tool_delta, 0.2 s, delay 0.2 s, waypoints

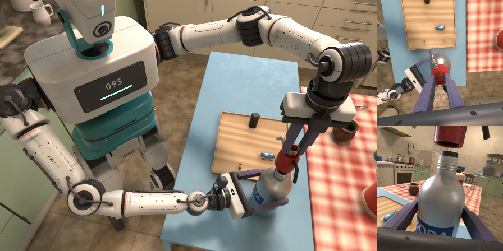R 273 727 345, 96 10 26, 26 0 -97, 96. L 262 520 348, 0 100 0, 99 0 -13, 24. Base. Camera 1677, 0 78 63, 100 0 0

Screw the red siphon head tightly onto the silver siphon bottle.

R501500500499500500490 L494500502500500497476 B500500500
